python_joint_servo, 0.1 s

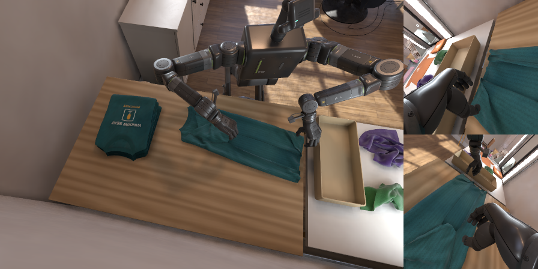R joints 102 76 -84 116 115 -67 -31, 403 -254 146, -2 0 -100, 35 94 0, 35, tips 15 22 124, 21 71 125, 4 72 126, -12 72 121, -27 75 109. L joints 122 32 -120 125 66 -84 124, 451 141 77, 0 0 -100, -88 -47 0, 50, tips 15 -14 124, 21 -80 125, 4 -80 125, -13 -80 122, -27 -81 109. Torso joints 209. Base. Camera 824 -391 1070, -40 1 -92, 6 100 -1
right.servo_j([1.776, 1.331, -1.462, 2.027, 2.007, -1.176, -0.543])
right.gripper.move(0.035)
right.move_thumb(0.015, 0.022, 0.124)
right.move_index(0.021, 0.071, 0.125)
right.move_middle(0.004, 0.072, 0.126)
right.move_ring(-0.012, 0.072, 0.121)
right.move_little(-0.027, 0.075, 0.109)
left.servo_j([2.136, 0.550, -2.087, 2.188, 1.146, -1.462, 2.160])
left.gripper.move(0.050)
left.move_thumb(0.015, -0.014, 0.124)
left.move_index(0.021, -0.080, 0.125)
left.move_middle(0.004, -0.080, 0.125)
left.move_ring(-0.013, -0.080, 0.122)
left.move_little(-0.027, -0.081, 0.109)
torso.move(0.209)
base.move(0.000, 0.000, 0.000)

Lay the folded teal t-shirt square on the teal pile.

right.servo_j([1.775, 1.339, -1.462, 2.028, 2.011, -1.176, -0.550])
right.move_thumb(0.015, 0.021, 0.125)
right.move_index(0.021, 0.072, 0.125)
right.move_middle(0.004, 0.072, 0.125)
right.move_ring(-0.013, 0.072, 0.121)
right.move_little(-0.027, 0.074, 0.109)
left.servo_j([2.136, 0.543, -2.084, 2.189, 1.150, -1.467, 2.165])
base.move(0.001, 0.003, 0.015)
